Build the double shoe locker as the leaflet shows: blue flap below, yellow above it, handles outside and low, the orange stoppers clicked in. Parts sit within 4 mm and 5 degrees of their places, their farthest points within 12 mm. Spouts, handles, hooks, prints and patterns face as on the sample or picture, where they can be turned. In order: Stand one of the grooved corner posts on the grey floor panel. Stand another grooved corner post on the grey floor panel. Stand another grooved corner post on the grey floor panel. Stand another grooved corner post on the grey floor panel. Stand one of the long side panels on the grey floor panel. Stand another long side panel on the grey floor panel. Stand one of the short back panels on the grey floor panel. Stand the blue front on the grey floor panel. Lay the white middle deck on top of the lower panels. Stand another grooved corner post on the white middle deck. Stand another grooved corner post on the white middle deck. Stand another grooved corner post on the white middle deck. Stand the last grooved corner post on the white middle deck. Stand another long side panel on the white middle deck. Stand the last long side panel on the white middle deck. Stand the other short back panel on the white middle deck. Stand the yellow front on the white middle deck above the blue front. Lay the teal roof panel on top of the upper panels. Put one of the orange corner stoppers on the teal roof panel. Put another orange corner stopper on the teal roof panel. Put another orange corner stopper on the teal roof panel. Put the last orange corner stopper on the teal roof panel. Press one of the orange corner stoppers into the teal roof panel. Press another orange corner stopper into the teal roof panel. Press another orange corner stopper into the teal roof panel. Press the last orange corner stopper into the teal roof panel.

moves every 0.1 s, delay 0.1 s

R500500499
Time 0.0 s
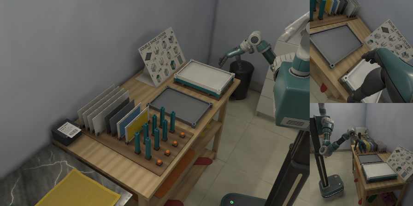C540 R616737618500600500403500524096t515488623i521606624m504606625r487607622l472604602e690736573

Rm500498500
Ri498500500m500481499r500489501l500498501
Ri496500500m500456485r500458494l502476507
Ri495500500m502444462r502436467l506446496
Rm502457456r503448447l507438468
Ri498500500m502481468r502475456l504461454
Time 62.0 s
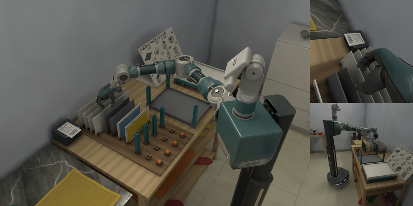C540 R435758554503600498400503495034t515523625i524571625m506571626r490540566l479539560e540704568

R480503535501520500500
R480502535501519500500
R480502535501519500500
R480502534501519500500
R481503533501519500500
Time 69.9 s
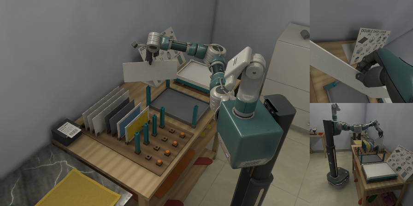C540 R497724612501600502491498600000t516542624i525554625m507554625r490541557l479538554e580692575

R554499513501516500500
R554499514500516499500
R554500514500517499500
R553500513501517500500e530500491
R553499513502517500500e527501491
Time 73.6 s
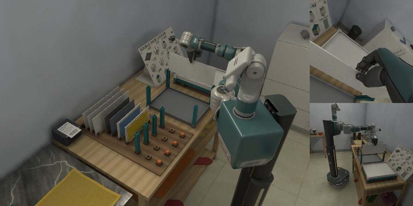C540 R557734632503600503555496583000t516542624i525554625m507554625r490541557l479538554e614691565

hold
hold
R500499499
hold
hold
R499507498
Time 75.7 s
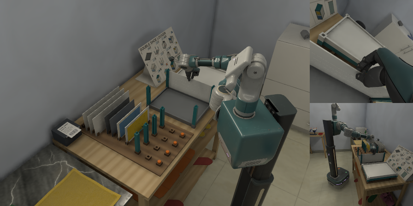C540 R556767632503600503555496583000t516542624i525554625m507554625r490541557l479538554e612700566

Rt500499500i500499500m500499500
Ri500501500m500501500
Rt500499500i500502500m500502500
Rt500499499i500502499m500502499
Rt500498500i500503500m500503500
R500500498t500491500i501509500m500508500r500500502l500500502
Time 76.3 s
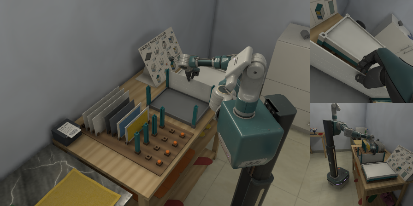C540 R556767632503600503555496583003t515539624i525556625m507556625r490541557l479538554e612700566

Rt500486500i500514501m500512500r500501504
Rt500485500i499514501m500513500r500500505l500501504
Rt500490500i499508500
Rl501500502
Rr500500502l500500502
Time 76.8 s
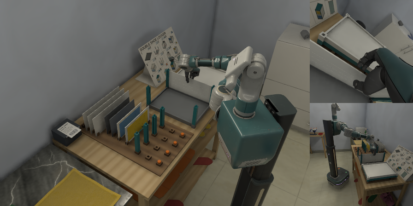C540 R556768632503600503555496583033t515523624i524571625m507571626r490541562l479538558e612700566

Rr500500502
Rr500500502
R499493499r500500502l500501501
R499483499
R494474497500498500500
R484469493499495500500
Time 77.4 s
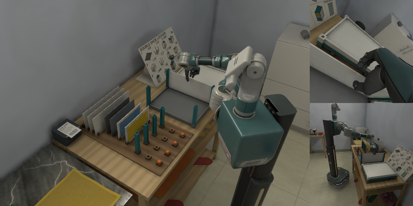C540 R556763632503600503555496584035t515522624i524572625m507572626r490541566l478539560e613699566

R469474488499490500500
R454486483499486500500e483501508
R446496480499483500500
R444499480499481500500
R445499480499481500500
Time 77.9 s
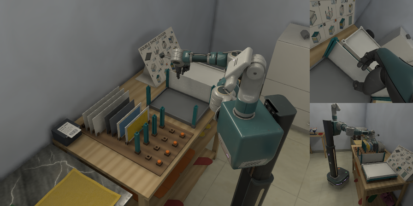C540 R537755625502600502535498594035t515522624i524572625m507572626r490541566l478539560e607697568

R445499479499481500500
R445499479499482500500
R445499479499482501500e467504507
R445499480499482501500e466503507
R445499480499481501500e464501506
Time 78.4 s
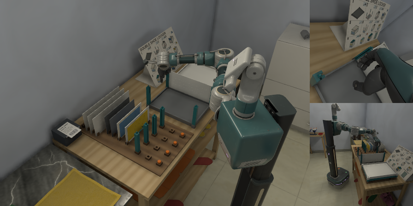C540 R508755614502600500503500600035t515522624i524572625m507572626r490541566l478539560e592697573

R446499480500481500500e463500504
R446499479500481500500e463502502
R446498479499482500500
R446498480499482501500
R446499480499482501500
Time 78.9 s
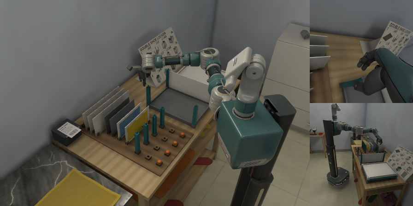C540 R480755604502600499470501595035t515522624i524572625m507572626r490541566l478539560e573697575

R446499480499481501500
R446498480499481500500
R447498480499482500500
R447498479499482501500
R447498479499482501500
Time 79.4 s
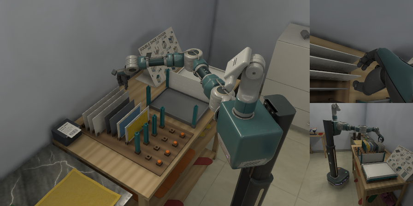C540 R452755594503600498441503581035t515522624i524572625m507572626r490541566l478539560e552697572

R447499480499482501500
R447501481499482501500e453500478
R455507483500484501500e457500477
R467516487500488501500e466507478
R482522492500493501500e477511485
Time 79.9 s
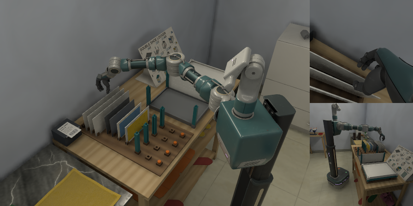C540 R426757584503600497419504559035t515522624i524572625m507572626r490541566l478539560e530697562

R494521497
R500511499
R502504499
hold
hold
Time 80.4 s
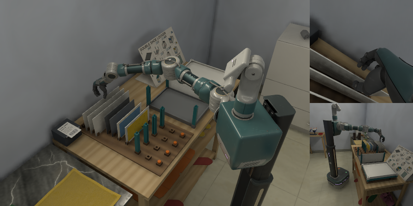C540 R422765583503600497417504556035t515522624i524572625m507572626r490541566l478539560e524700559

hold
hold
hold
R504498498
R505498498
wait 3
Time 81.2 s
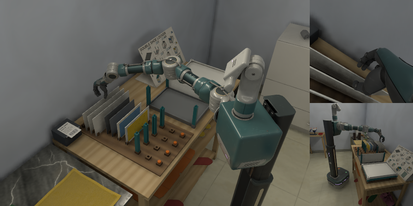C540 R423765583502600497417504556035t515522624i524572625m507572626r490541566l478539560e525700559

R500505499t500503500i500498500m499496500
R500511499501499500500t500505500i500496500m499494500
R500515499t500505500i500496500m500494500
R500516499t500505500i500496500m500494499
R501513499t500504500i500496500m500494500
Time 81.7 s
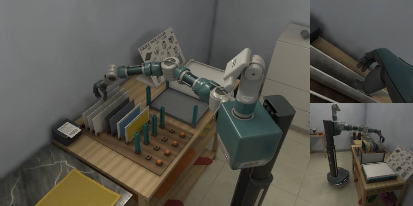C540 R422769583503600498417503555027t515526624i524568625m506567626r490541566l478539560e524702558

R501509499t500504500i500496500m500494500
Rt500504500i500496500m500495500
Rt500504500i500495500m500494500
R502499499t500505500i500495500m500494500
Rt499505500i500495500m500495500
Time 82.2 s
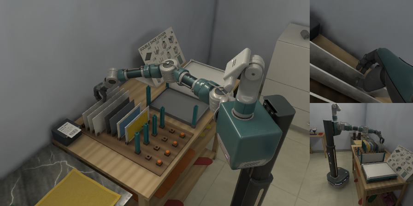C540 R422773583503600498417503555014t515532624i524562625m506558625r490541566l478539560e523704557

Rt499505500i499495500m500494500
Rt500505500i499495500
Rt500503500i500495500m500499500
Rt500500499i500495500m500500499
Rt501509497i500497499m500494497
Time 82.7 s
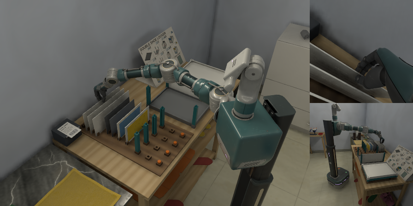C540 R422773583503600498417503555002t515537625i524555625m506552626r490541566l478539560e523704557

Rt503524490i497491495m499486493r500500498l501500498
Rt504531486i497488494m498483491r500500497l501499495
hold
R502498498
hold
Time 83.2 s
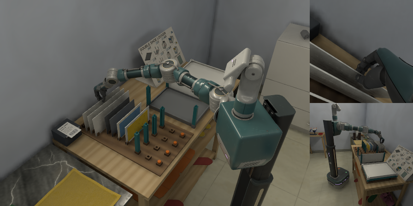C540 R422773583503600498417503555000t515539624i524552624m507551626r490541563l479538556e523704557

hold
hold
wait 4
R502490498
R502481498
R502472499
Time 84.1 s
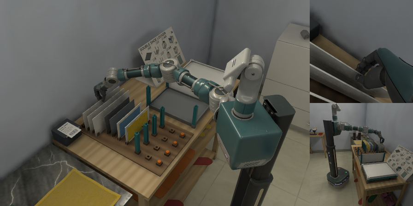C540 R422771583503600498417503555000t515539624i524552624m507552626r490541563l479538555e523703558

R502466499
R502456499
R502447498e500484501
R502443498e499482499
R505444498500499499500e500482499
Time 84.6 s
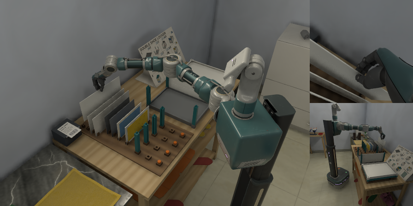C540 R422750583502600498417503555000t515539624i524552625m507551626r490541563l479538555e525697560

R516452499500494500500
R528461499500488501500
R540476499500484501500
R544487498499482501500
R545494498499481501500
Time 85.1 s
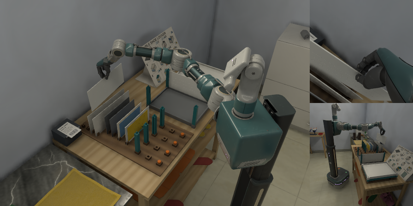C540 R434731584502600499408502540000t515539624i524552625m507551626r490541563l479538555e536692566

R545496497499480501500
R545497497499480501500
R545496497499480501500
R545495498499480501500
R545495498499480501500e535510503
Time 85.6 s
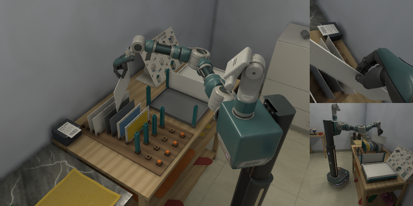C540 R456729583500600499400500507000t515539624i524552625m507551626r490541563l479538555e560696574

R545496498499480501500
R545496497499480501500
R545496498499480500500
R545495498499480501500
R545496498499480501500e525512497
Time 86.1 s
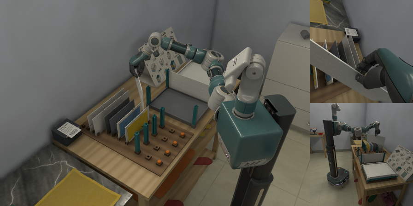C540 R479727583499600499404498472000t515539624i524552625m507551626r490541563l479538555e578701575

R545496498499481501500
R545496498499481501500
R545495498499480500500
R545495498499480500500
R544495499500480501500e514508496
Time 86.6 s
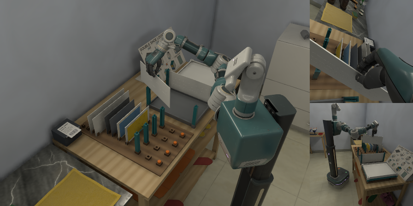C540 R502725583497600497419496441000t515539624i524552625m507551626r490541563l479538555e591707573

R543496499500481501500e514510495
R541496499499482500500e512505496
R536500498499484500500e515497496
R529505499499487500500e516492496
R518509499500492500500
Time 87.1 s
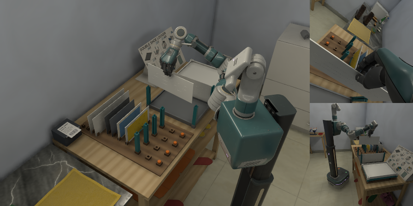C540 R522724583496600496441495420000t515539624i524552625m507551626r490541563l479538555e600710570

R507511499
R500508498
hold
hold
hold
